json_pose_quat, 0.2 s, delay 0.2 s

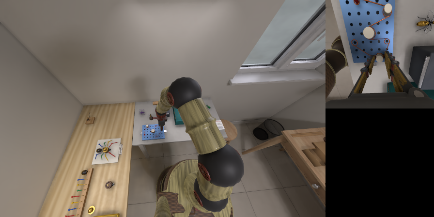R 478 221 40, 0 0 -100, 99 12 0, 33. Base. Camera 50 197 952, 57 2 -82, 3 -100 0
{"arm": {"position": [0.478, 0.221, 0.040], "rotation": [0.001, -0.665, -0.747, 0.001], "gripper": 0.033}, "base": [0.000, 0.000, 0.000]}

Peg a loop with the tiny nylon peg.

{"arm": {"position": [0.482, 0.220, 0.068], "rotation": [0.001, -0.665, -0.747, 0.002], "gripper": 0.026}}
